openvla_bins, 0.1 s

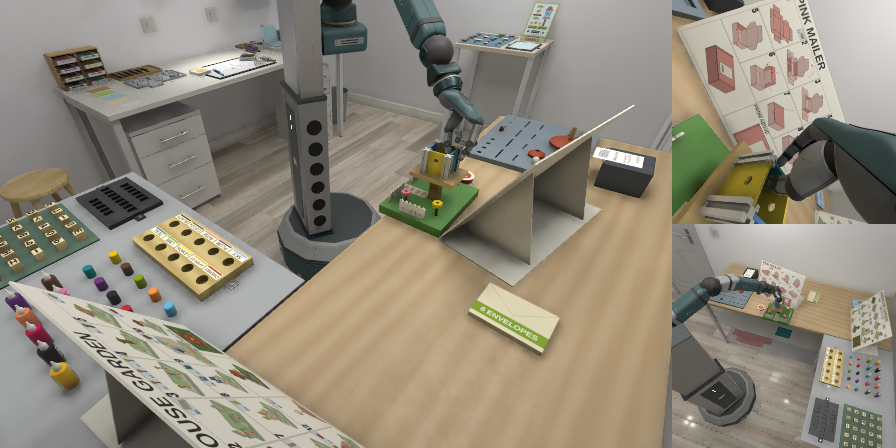R 283 -168 840, -22 92 31, 73 37 -58, 7, tips 15 31 124, 16 63 126, 6 44 74. Base. Camera 1357, -2 -79 -62

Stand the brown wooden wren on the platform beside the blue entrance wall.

128 123 124 128 128 128 38 128 121 128 127 134 127 128 128 128 128 128 128
